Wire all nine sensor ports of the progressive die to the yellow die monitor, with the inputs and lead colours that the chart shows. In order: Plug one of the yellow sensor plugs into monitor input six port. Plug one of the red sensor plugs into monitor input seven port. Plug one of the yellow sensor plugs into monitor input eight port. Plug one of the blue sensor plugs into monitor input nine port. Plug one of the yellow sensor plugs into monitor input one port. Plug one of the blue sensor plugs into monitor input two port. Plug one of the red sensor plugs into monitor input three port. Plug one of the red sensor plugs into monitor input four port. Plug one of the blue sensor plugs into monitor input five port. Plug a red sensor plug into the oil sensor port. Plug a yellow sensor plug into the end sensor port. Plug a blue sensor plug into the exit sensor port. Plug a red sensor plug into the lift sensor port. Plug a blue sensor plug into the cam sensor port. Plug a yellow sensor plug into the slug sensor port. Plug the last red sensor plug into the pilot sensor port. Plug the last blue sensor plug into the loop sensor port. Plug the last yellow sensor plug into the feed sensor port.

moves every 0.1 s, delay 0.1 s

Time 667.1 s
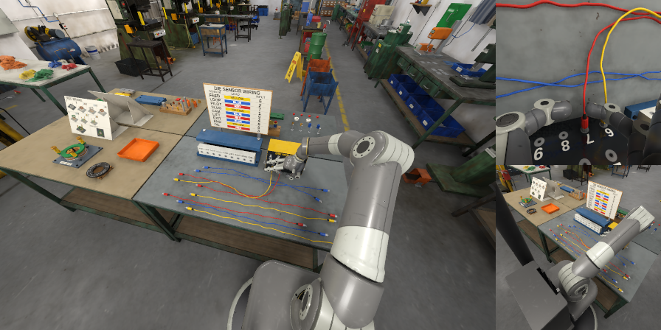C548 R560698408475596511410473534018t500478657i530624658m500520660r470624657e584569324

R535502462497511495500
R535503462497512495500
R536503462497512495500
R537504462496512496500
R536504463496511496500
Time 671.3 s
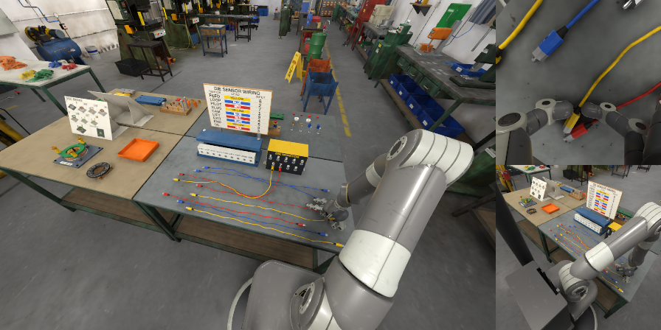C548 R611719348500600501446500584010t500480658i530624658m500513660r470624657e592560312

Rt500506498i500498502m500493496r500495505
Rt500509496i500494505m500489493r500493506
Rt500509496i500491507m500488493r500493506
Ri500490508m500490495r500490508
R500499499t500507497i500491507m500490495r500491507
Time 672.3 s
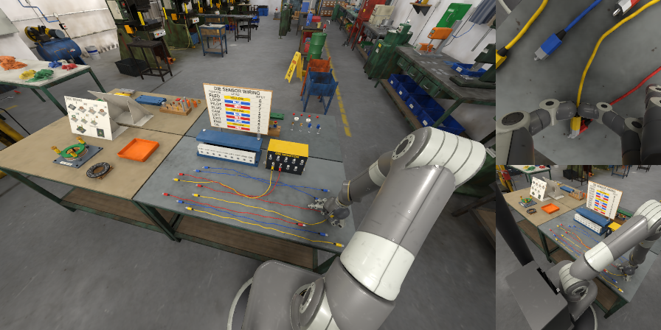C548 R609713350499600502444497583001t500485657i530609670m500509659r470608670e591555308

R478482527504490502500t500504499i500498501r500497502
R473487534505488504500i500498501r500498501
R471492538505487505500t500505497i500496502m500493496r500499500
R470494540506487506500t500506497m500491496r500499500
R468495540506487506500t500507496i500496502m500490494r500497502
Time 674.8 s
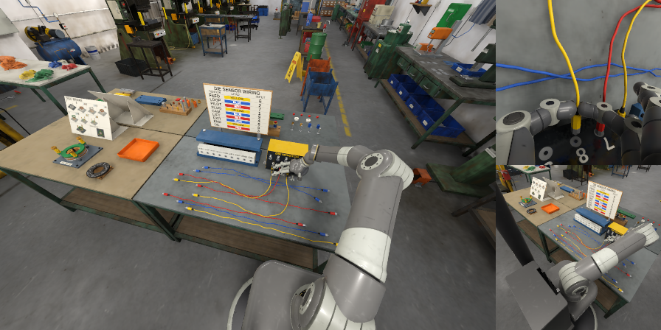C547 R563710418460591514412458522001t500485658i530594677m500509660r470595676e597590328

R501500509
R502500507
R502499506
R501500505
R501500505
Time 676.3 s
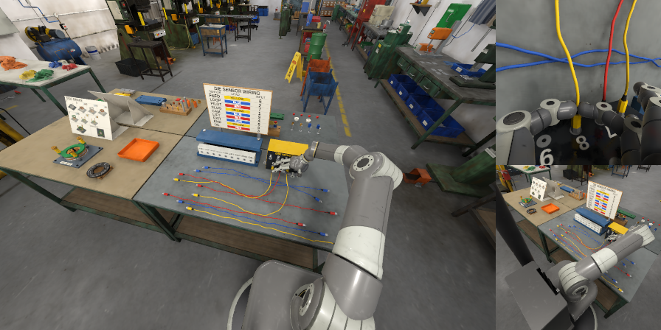C548 R565709423460590515412458523000t500486658i530594677m500509660r470595676e595593330

R501498498
hold
R500499499
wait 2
Rt500508495i500503498m500488492r500503499
Rt500502497i500515492m500497496r500514493
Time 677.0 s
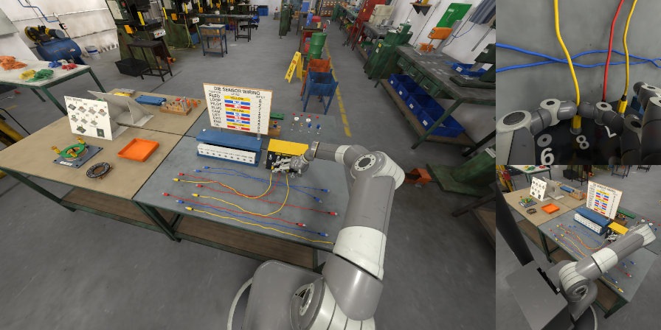C548 R565709423460590515412458523000t500486658i530594677m500509660r470595676e595593329

Rt500495499i500522487m500507499r500521487
Rt500493500i500525484m500510500r500524484
Rt500493501i500517487m500510501r500516489
Rt500496501m500506501r500509492
Rm500502500
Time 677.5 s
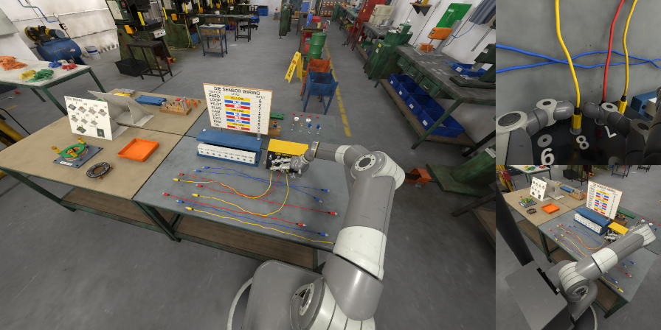C548 R565709423460590515412457523016t500479658i530622659m500519660r470622660e595593330

hold
R500499499r500502499
R499497497
R498491493499500499500
R497485489498500497500
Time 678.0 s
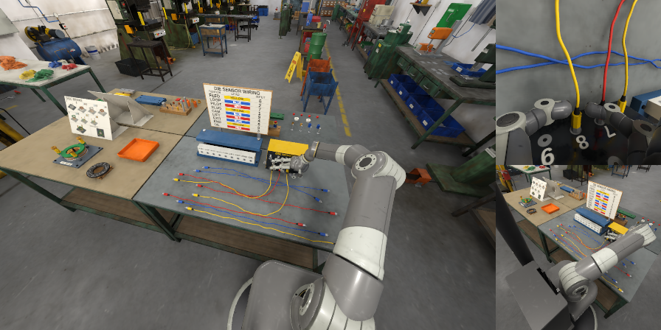C548 R564708422460591515412458523018t500478658i530624657m500520660r470626656e595590329

R500482484497500494500
R504482477495500492500
R513484473495502491500
R523490470495505491500
R532497471495509492500
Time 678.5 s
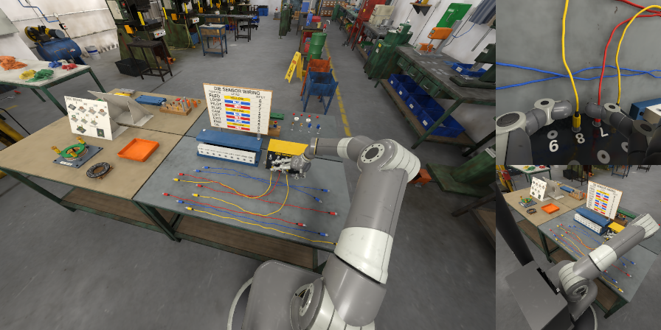C548 R568699410473596510408471528018t500478658i530624657m500520660r470625657e591573323

R538502473496512494500e497481489
R541503477497514494500e498485491
R540503481496516494500
R537504486496517495500
R535504492497517495500
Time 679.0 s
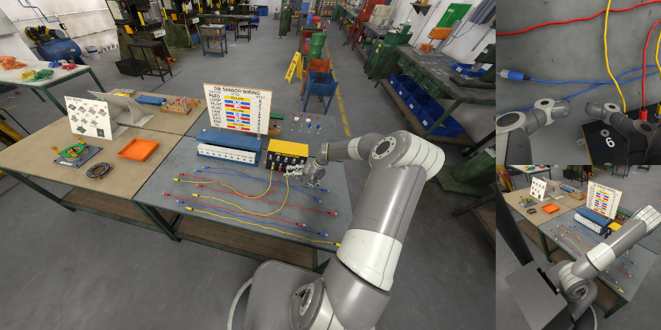C547 R589700397486599508417484553018t500478658i530624657m500520660r470625657e590566319

R533503496497517496500
R531502498497517496500
R529503500497517496500
R528503502497518497500
R527502503496518498500
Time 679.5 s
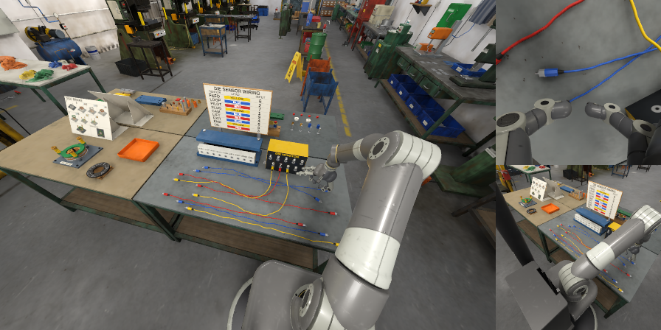C548 R607702396495600506438493578018t500478658i530624657m500520660r470625657e589568321

R527502504496518498500
R524502506497516498500
R520502506498514498500
R516501504499511498500
R511501502499507499500
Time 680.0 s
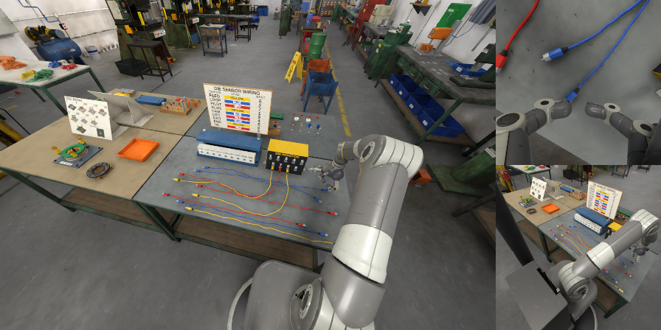C548 R620703398499600501465499594018t500478658i530624657m500520660r470625657e589575325

R505500502499504500500
hold
hold
hold
R498506499t500498500m500502501
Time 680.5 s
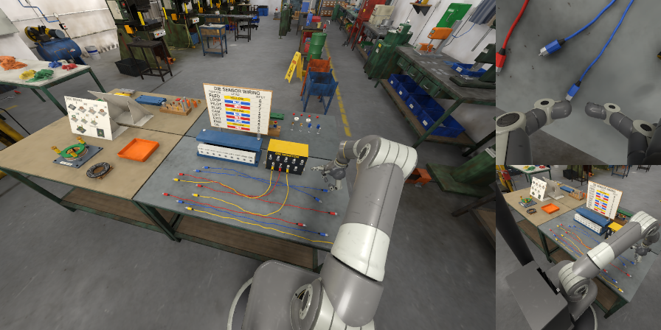C548 R622703399499600500470500595018t500478658i530624657m500520660r470625657e589576326

R495514498501501499500
R492523497m500501500
R490528497500501499500
R493527498500501500500
R497522499500501500500
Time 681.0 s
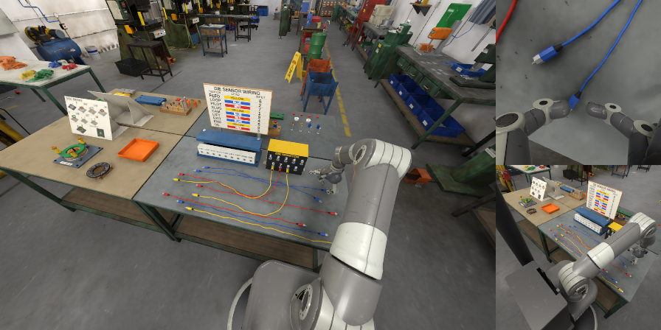C548 R618714397500600500471500596021t500476658i530624657m500521660r470625657e588581329

R500515499
R499510499
hold
hold
Rt500505500m500496500
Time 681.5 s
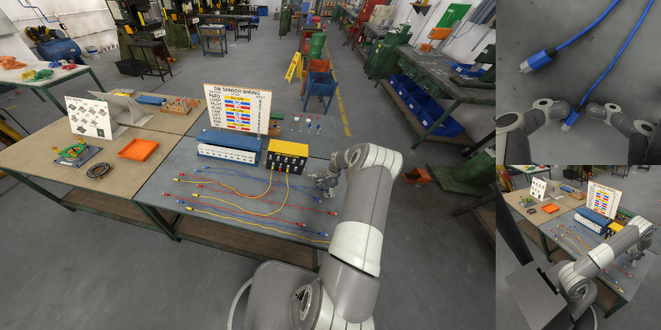C547 R618719397501600500472500596021t500476658i530624657m500521660r470625657e589584330

hold
Rm500496500
Rt500503501m500496501
Rt500503501m500496501
Rm500496501
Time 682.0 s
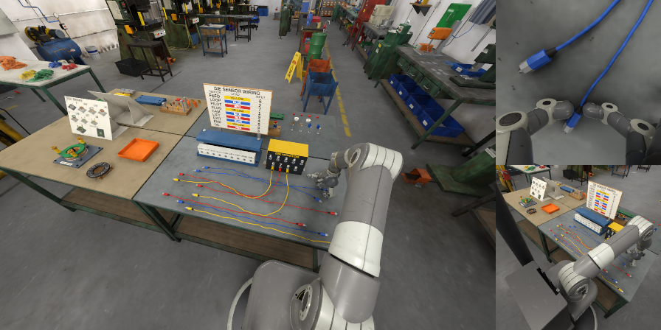C547 R618719397501600500472500596010t500482658i530624657m500515660r470625657e589584330

Rt500500499i500500501m500498499
R500503500t500503497i500496503m500494496r500497503
Rt500506496i500493506m500490493r500493506
Ri500493506m500490494r500491508
R500500499t500507498i500492506m500490496r500492507
